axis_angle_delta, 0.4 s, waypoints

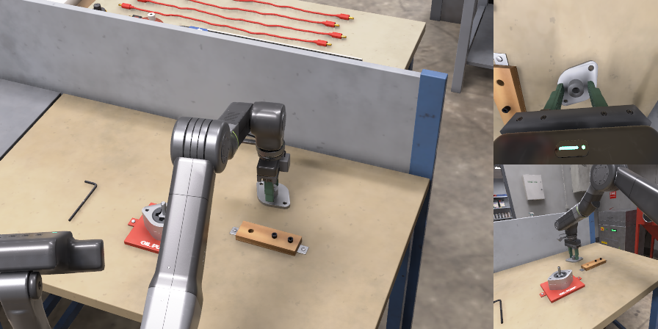R 745 56 25, 0 0 -100, 99 17 0, 46. Base. Camera -619 -512 1443, 67 31 -67, 38 -92 -5

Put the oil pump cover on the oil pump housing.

position: 0.0 0.0 0.0; rotation: 0.20 -0.98 0.03 0.1; gripper: 0.0
base: 0.0 0.0 0.0
